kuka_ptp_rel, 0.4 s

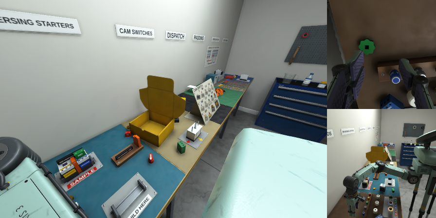R joints -2 109 -92 72 109 -95 81, 693 381 98, -1 -1 -100, -12 -99 1, 53. Torso joints 621. Base. Camera 215 -68 525, 57 -65 -50, -75 -66 0

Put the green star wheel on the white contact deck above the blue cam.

PTP_REL {A1 -3.37, A2 -3.66, A3 -3.10, A4 -2.52, A5 -2.62, A6 3.65, A7 3.11}
SET_torso({t1 -0.9})
